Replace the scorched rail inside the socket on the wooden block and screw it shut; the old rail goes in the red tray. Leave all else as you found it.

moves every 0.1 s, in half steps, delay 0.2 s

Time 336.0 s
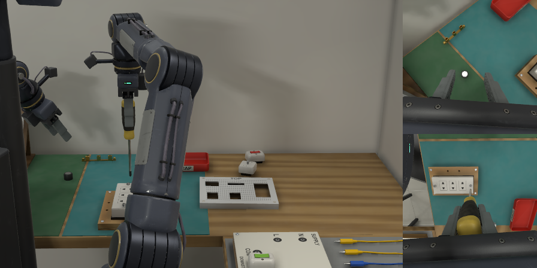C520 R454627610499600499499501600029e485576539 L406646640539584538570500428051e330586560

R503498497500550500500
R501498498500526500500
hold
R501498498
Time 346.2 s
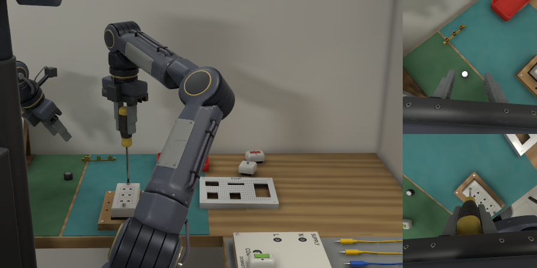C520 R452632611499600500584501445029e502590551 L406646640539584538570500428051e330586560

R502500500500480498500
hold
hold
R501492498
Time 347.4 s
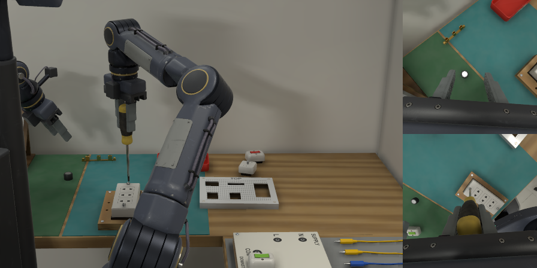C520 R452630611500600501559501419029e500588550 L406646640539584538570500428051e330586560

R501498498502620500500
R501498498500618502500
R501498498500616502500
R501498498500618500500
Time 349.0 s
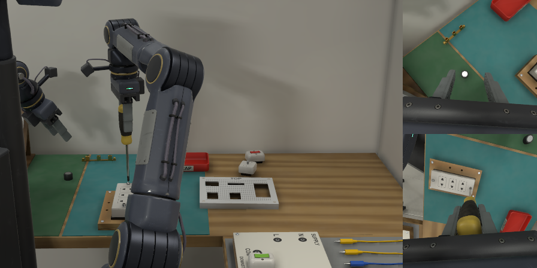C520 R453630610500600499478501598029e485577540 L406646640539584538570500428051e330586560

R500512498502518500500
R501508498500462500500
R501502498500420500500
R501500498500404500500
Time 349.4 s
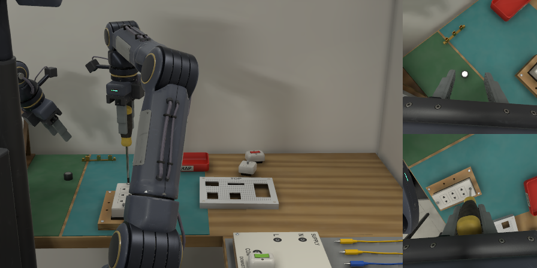C520 R452632610500600499529501596029e483576539 L406646640539584538570500428051e330586560

R501500498500402500500
R503500497500400500500e520510514
R503500497500402500500
R503500497500402498500
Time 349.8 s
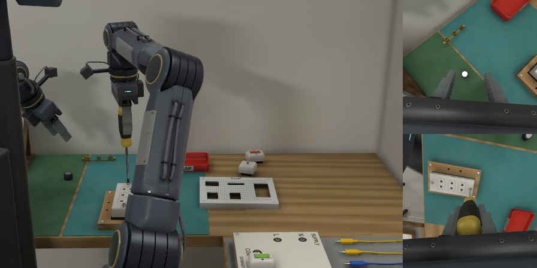C520 R452632610501600499464501593029e486577540 L406646640539584538570500428051e330586560

R501500498500400498500
R502500500500400498500
R504500499500402498500
R503500497500400498500
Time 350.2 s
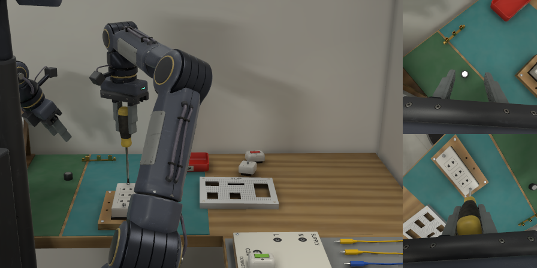C520 R452632610501600500410501543029e490579542 L406646640539584538570500428051e330586560

R503500497500402500500e517514512
R501500498500400498500
R501500498500402498500
R501500498500400498500
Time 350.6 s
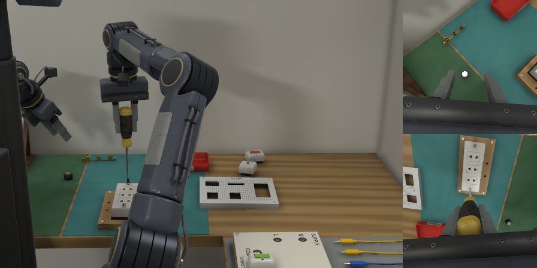C520 R452632611501600501405501470029e493581544 L406646640539584538570500428051e330586560

R503500497500400500500
R503500497500400500500e518516514
R501500498501402498500
R501500498501400498500
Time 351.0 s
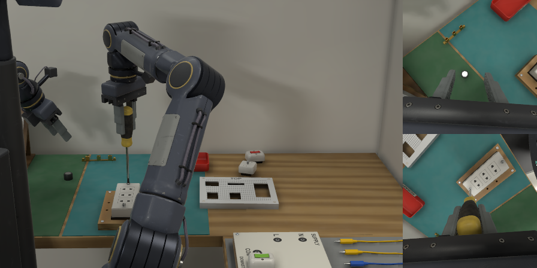C520 R452632611500600501451501413029e496584545 L406646640539584538570500428051e330586560

R502500500500402498500
R502500500500402498500
R501500498502400500500e514518515
R503500497502400500500
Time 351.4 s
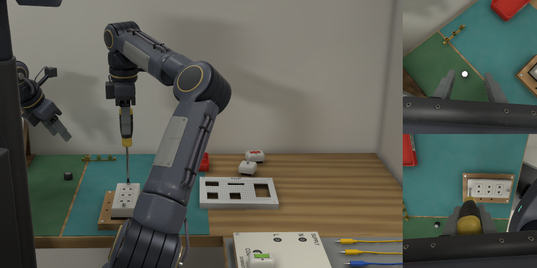C520 R452632611499600501523501403029e499587548 L406646640539584538570500428051e330586560

R503500497502400500500
R501500498500402500500
R501500498501406498500
R501500498500442500500
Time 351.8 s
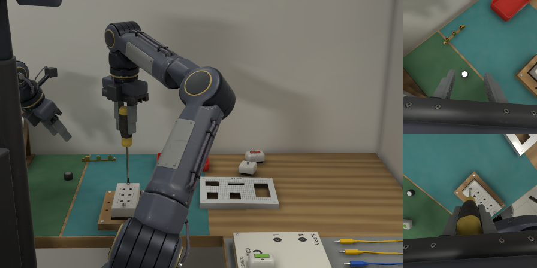C520 R452632610499600500583501444029e502590551 L406646640539584538570500428051e330586560

R501500498500480500500
hold
hold
R501492498
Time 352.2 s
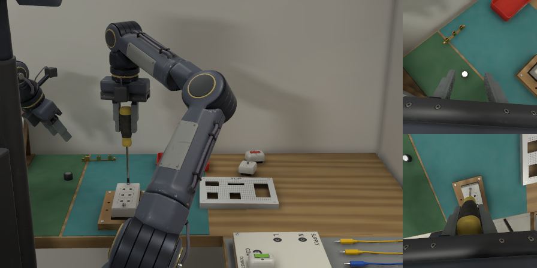C520 R452632610498600500599502486029e502592553 L406646640539584538570500428051e330586560

R501484498500508500500e495502503
R501486498502550500500e493494498
R500496498502594500500e493486489
R500498498500612500500
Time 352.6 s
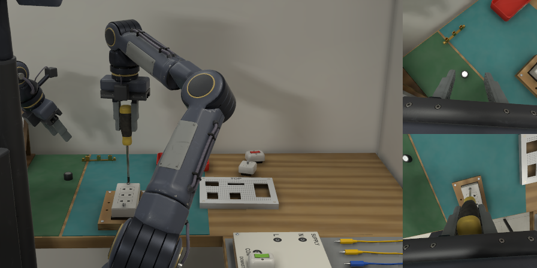C520 R453630611499600500599501484029e502592553 L406646640539584538570500428051e330586560

R501498498500618500500
R501498498500616500500
R501498496500616500500
R501498498502616500500e489486488
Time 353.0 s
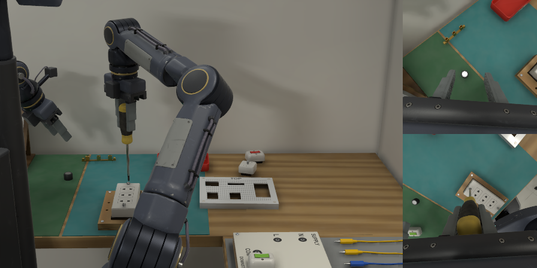C520 R453630611500600501558501418029e500588550 L406646640539584538570500428051e330586560

R501498498502614500500
R501498498500616502500
R500498498500618502500
R501498498500618500500
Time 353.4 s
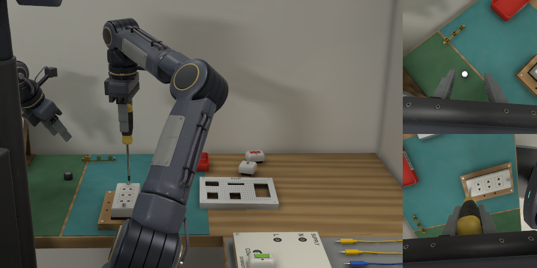C520 R453630611501600501474501403029e497585547 L406646640539584538570500428051e330586560

R501498498500618500500
R501498496500614500500e486492493
R501498496500616500500
R501498498500618500500
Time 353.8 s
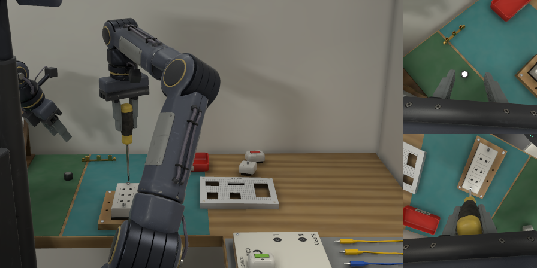C520 R453630611501600500408501460029e492581544 L406646640539584538570500428051e330586560

R500498498502618500500
R501498498502618500500
R501498496500618502500
R501498498500618502500e488494495
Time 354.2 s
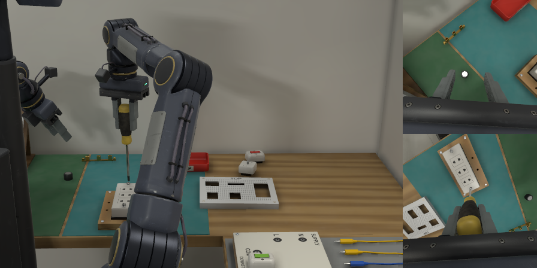C520 R452630611502600499411502545029e489579542 L406646640539584538570500428051e330586560

R501498498500618500500
R501498498500618500500
R499500496502610500500
R501506498502570500500
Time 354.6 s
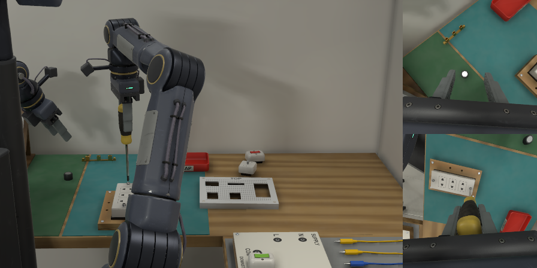C520 R453630611500600498479502598029e485577540 L406646640539584538570500428051e330586560

R501512498500518500500
R501508498500462500500
R501502498500420500500
R501500498500402500500e520510514
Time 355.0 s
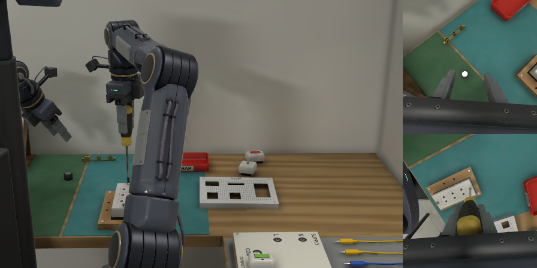C520 R452632610500600499529501596029e483576539 L406646640539584538570500428051e330586560

R503500497500400500500
R503500497500400500500
R501500498500400498500
R501500498500402498500
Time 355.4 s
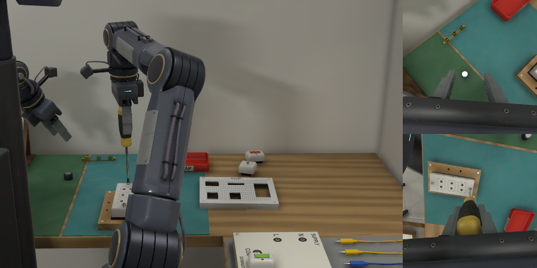C520 R452632610500600499465501594029e487577540 L406646640539584538570500428051e330586560

R504500499500402500500
R503500497500400500500
R501500498500402498500e516514515
R501500498500400498500
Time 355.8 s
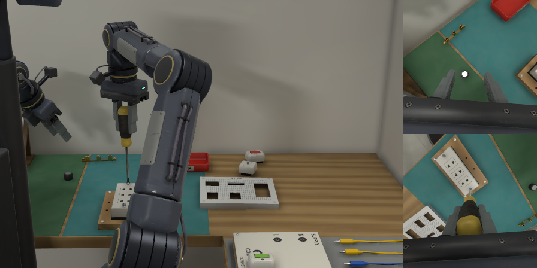C520 R452632610501600500410501543029e490579542 L406646640539584538570500428051e330586560

R504500499500400500500
R503500497500398500500
R501500498501400498500
R501500498501402498500
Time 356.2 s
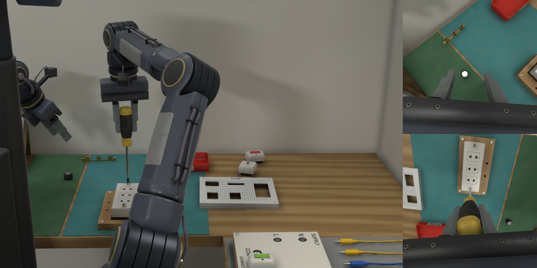C520 R453632611500600500404500471029e493581544 L406646640539584538570500428051e330586560

R502500500500402498500
R502500500500400498500e516518515
R501500498502402500500
R503500497502402500500
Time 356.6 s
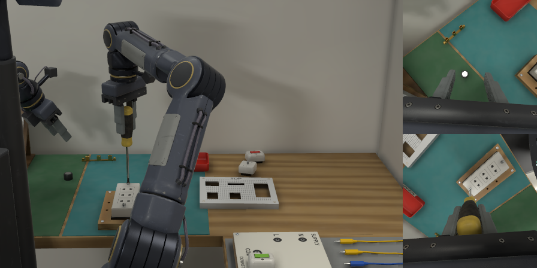C520 R452632611500600501451501413029e496584546 L406646640539584538570500428051e330586560

R501500498502400500500
R501500498501402498500
R501500498501402498500e511520518
R502500500500402500500
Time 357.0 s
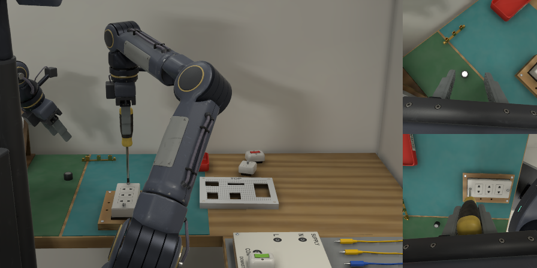C520 R452632610499600501523501403029e499587548 L406646640539584538570500428051e330586560

R502500500500400500500
R501500498502400500500
R501500498502406500500
R501500498500442500500
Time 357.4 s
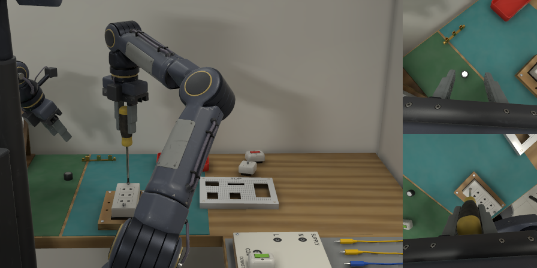C520 R452632611499600500583501444029e501591551 L406646640539584538570500428051e330586560

hold
hold
hold
R501492498
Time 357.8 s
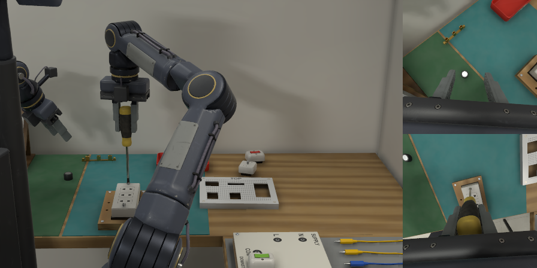C520 R452632611499600500599501486029e502593553 L406646640539584538570500428051e330586560

R501484498502508500500
R501486498502550500500
R500494498500594500500e492488492
R500500498500612500500
